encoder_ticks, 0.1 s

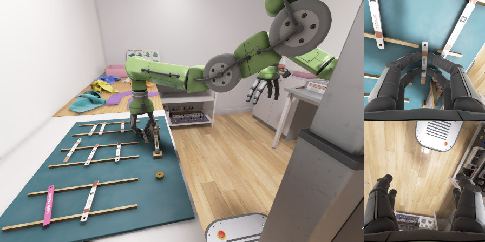R joints -26 -45 72 88 114 155 35, 332 -71 136, 0 0 -100, -28 96 0, 126, tips 18 -74 147, 18 74 147, -18 74 147, -18 -74 147. L joints 52 -29 72 51 142 114 -167, 303 486 24, 0 0 -100, 21 -98 0, 9, tips 18 13 146, 18 -12 146, -18 -12 146, -18 12 146. Torso joints 756. Base. Camera -317 451 370, 88 -18 -44, -19 -98 2
1747,1537,2868,3050,3351,3806,2442,126,18,-74,147,18,74,147,-18,74,147,-18,-74,147,2642,1713,2865,2624,3669,3342,145,9,18,13,146,18,-12,146,-18,-12,146,-18,12,146,756,0,0,2048

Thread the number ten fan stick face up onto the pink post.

1746,1537,2869,3049,3350,3807,2442,126,18,-74,147,18,74,147,-18,74,147,-18,-74,147,2642,1713,2863,2623,3670,3340,146,8,18,10,146,18,-10,147,-18,-10,146,-18,10,146,756,0,0,2048
